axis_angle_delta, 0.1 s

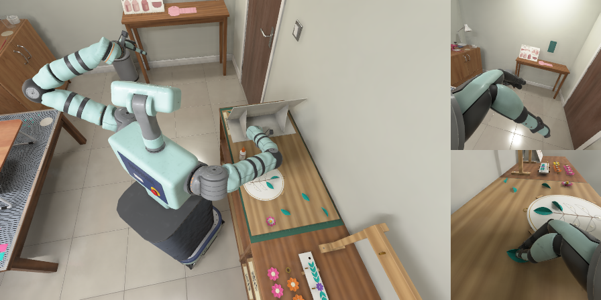R 527 -307 21, 50 -44 -75, -79 -58 -18, 0, tips 13 34 105, 14 43 106, 5 37 58. L 329 388 539, 80 -17 -57, -21 -98 0, 81, tips 13 10 103, 18 -89 104, 3 -89 105. Base. Camera -171 -441 1065, 45 31 -83, 59 -81 1

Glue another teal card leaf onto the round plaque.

right position: -0.3 -0.2 1.1; rotation: 0.02 -0.24 0.97 2.1; gripper: 0.0; thumb: 0.1 0.7 -0.2; index: 0.0 -0.6 -0.2; middle: 0.0 0.0 -0.1
left position: 0.0 0.0 0.0
base: 0.0 0.0 0.0
